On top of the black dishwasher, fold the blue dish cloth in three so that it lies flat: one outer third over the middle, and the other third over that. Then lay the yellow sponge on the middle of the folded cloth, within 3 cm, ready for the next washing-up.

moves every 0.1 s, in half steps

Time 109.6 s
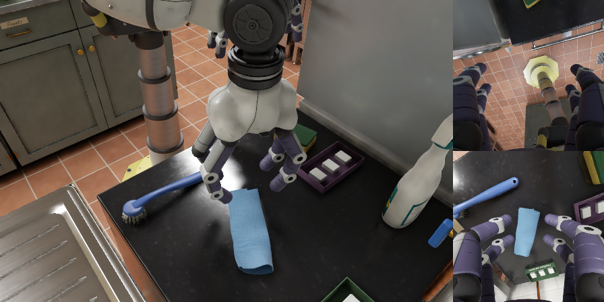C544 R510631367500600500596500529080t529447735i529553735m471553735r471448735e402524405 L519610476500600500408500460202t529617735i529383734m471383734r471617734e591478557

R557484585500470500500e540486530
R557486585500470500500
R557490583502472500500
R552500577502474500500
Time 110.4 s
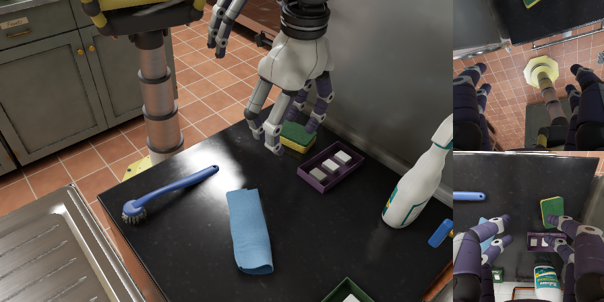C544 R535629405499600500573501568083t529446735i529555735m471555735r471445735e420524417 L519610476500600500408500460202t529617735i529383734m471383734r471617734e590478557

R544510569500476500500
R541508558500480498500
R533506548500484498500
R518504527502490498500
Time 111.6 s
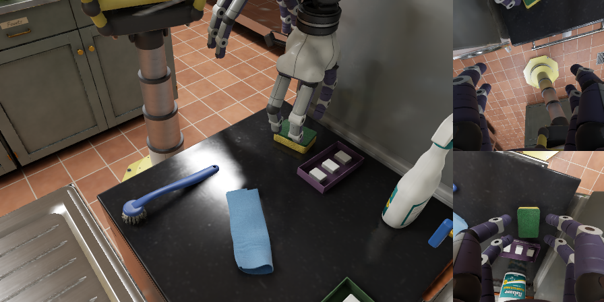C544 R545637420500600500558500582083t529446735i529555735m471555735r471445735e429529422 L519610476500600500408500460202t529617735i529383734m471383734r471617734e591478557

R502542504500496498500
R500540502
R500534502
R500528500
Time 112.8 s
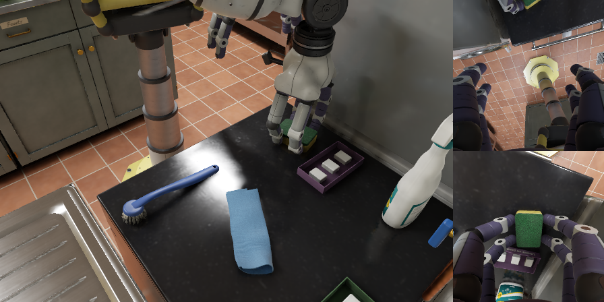C544 R545647421501600500556499583061t529458735i529545735m471544735r471456735e430534420 L519610476500600500408500460202t529617735i529383734m471383734r471617734e591478557

Rt500506500i500494500m500494500r500506500
Rt500505499i500494499m500494499r500506499
Ri500497499m500497499r500503499
Rt500505498i500493498m500493498r500507498
Rt500505498i500493498m500493498r500507498
Rt500505499
Ri500494499
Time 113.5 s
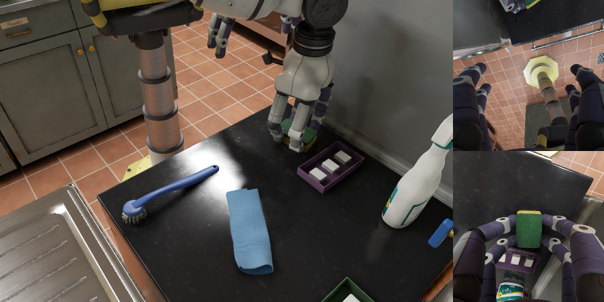C544 R545647421501600500556499583050t529464734i529540734m471539734r471461734e430534420 L519610476500600500408500460202t529617735i529383734m471383734r471617734e591478557

hold
hold
R500480500m500495499
R500460498i500495499r500505499
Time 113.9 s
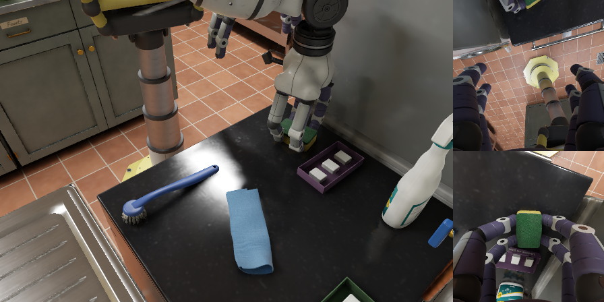C544 R545646421501600500556499583049t529464734i529539734m471538734r471462734e430533420 L519610476500600500408500460202t529617735i529383734m471383734r471617734e591478557

R496444492500502502500
R491444485500506502500
R482456463500514502500
R471470440500520502500
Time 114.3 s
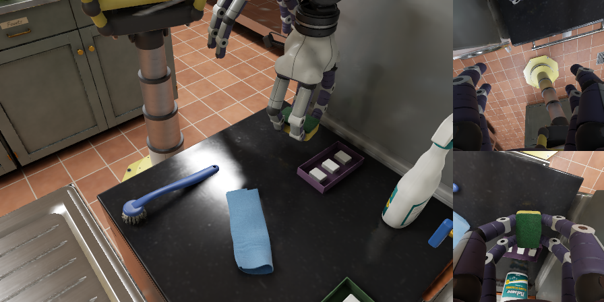C544 R544636419500600500559500581048t529464734i529539734m471538734r471462734e427528420 L519610476500600500408500460202t529617735i529383734m471383734r471617734e591478557

R465480420500526500500
R459488414500530500500
R455492409500532500500
R457494409500532502500e471496480
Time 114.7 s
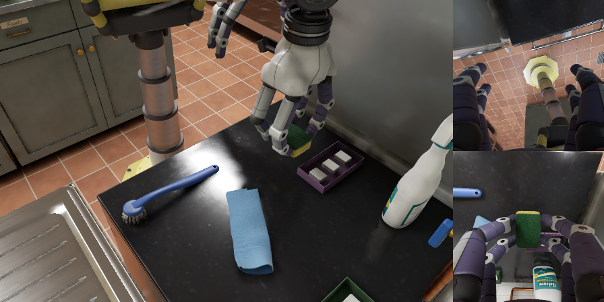C544 R534632399500600500576500565048t529464734i529539734m471538734r471462734e419527415 L519610476500600500408500460202t529617735i529383734m471383734r471617734e591478558

R459496414500530502500
R459500414500530502500i500495499
R459506414498530500500
R461512416498528500500
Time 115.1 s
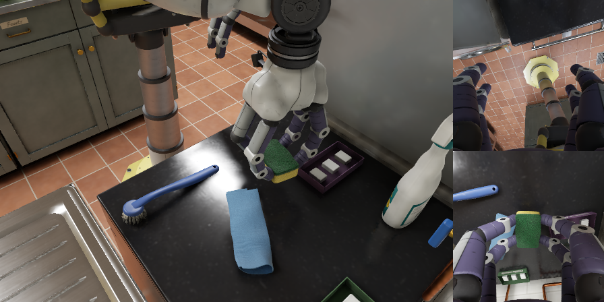C544 R525632380500600501589500545048t529464734i529539734m471538734r471462734e413528410 L519610476500600500408500460202t529617735i529383734m471383734r471617734e591478557

R463514418498528500500
R461516420498528500500
R461516418498528502500
R464514426498526502500
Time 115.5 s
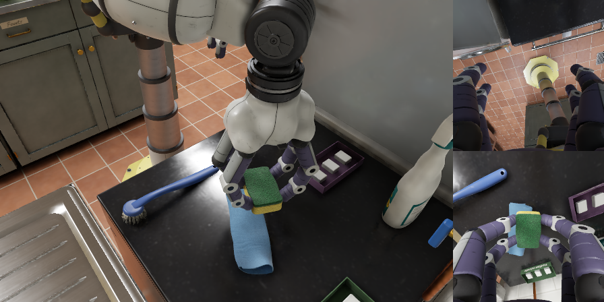C544 R517635362500600501597500525048t529464734i529539734m471538734r471462734e409532405 L519610476500600500408500460202t529617735i529383734m471383734r471617734e591478557

R470512434496522500500
R473512446496518500500
R484506467498512500500
hold
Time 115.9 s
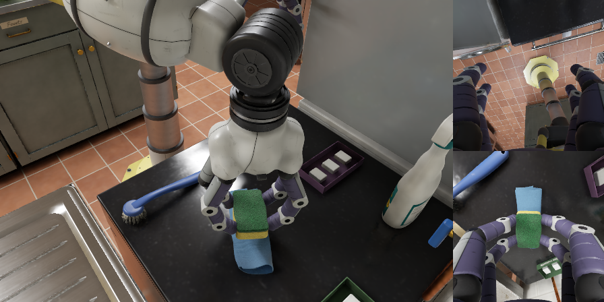C544 R511637351500600501599500512048t529464734i529539734m471538734r471462734e407536403 L519610476500600500408500460202t529617735i529383734m471383734r471617734e591478557

hold
hold
hold
hold
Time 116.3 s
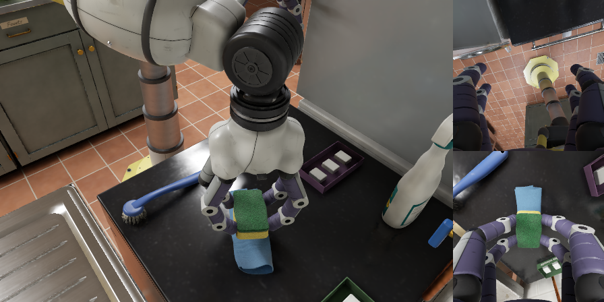C544 R511637351500600500599500511048t529464734i529539734m471538734r471462734e407535403 L519610476500600500408500460202t529617735i529383734m471383734r471617734e591478557

R502508500
R502514500
R500522500
R500524500498498500500
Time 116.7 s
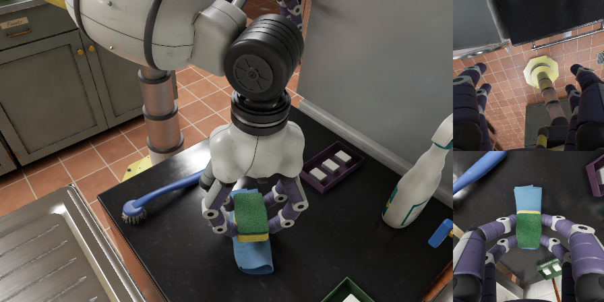C544 R512640351500600500599500511048t529464734i529539734m471538734r471462734e408536403 L519610476500600500408500460202t529617735i529383734m471383734r471617734e591478557

R500524500
R502524500
R502522498
R500518500
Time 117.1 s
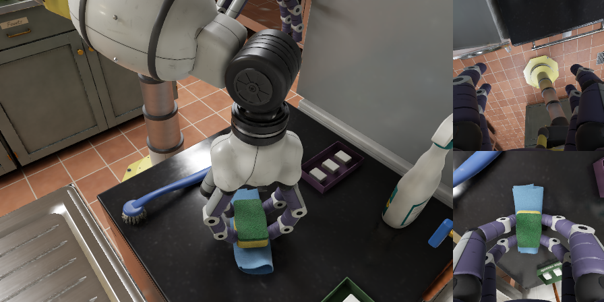C544 R512645351500600500599500512048t529464734i529539734m471538734r471462734e408539402 L519610476500600500408500460202t529617735i529383734m471383734r471617734e591478557

R500508500
R500502500
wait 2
Rt500501499i500497499m500497499r500503499
Rt500493500i500505500m500505500r500495500
